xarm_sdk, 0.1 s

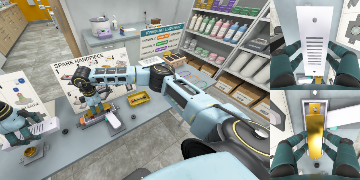R 493 -14 68, 0 0 -100, -100 -1 0, 29, tips 19 -22 130, 19 23 131, -19 22 131, -19 -22 131. L 472 245 122, 0 0 -100, 100 0 0, 52, tips 18 33 131, 19 -35 131, -19 -35 131, -19 33 131. Base. Camera 125 -38 535, 61 -34 -72, -49 -87 0
right.set_servo_cartesian([493.5, -13.7, 68.0, 179.9, -0.2, -89.6])
right.set_gripper_position(217)
right.move_thumb(18.5, -22.2, 130.4)
right.move_index(18.6, 22.5, 130.5)
right.move_middle(-18.6, 22.4, 130.7)
right.move_ring(-18.6, -22.4, 130.6)
left.set_servo_cartesian([472.3, 245.4, 121.6, 180.0, 0.2, 90.2])
left.set_gripper_position(398)
left.move_thumb(17.7, 33.3, 130.6)
left.move_index(18.6, -35.3, 131.0)
left.move_middle(-18.6, -35.2, 130.9)
left.move_ring(-18.6, 33.3, 130.7)
base.move(0.0, 0.0, 0.0)

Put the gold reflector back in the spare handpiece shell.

right.set_servo_cartesian([493.6, -14.5, 53.3, 180.0, -0.1, -89.6])
right.set_gripper_position(106)
right.move_thumb(18.5, -11.3, 127.1)
right.move_index(18.6, 4.1, 124.3)
right.move_middle(-18.6, 3.8, 124.4)
right.move_ring(-18.6, -3.8, 124.3)
left.set_servo_cartesian([472.3, 245.4, 121.8, 180.0, 0.1, 90.2])
left.set_gripper_position(286)
left.move_thumb(17.6, 21.2, 128.6)
left.move_index(19.6, -14.3, 127.0)
left.move_middle(-17.6, -14.2, 126.9)
left.move_ring(-17.6, 13.3, 126.7)
base.move(0.1, -0.1, 0.0)
